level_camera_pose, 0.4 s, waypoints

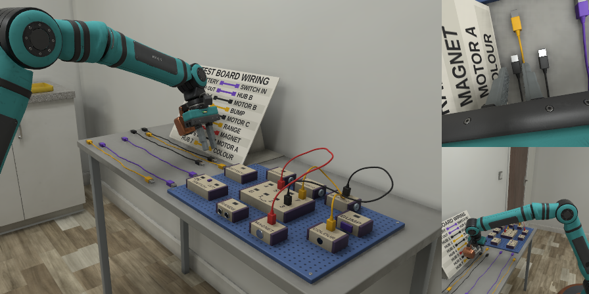R -36 390 1199, 27 91 -32, -77 0 -64, 22. Camera 1199, 0 31 95, 100 0 0
R491598550527591468423500436022

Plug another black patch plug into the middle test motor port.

R491603550532589468429500430022
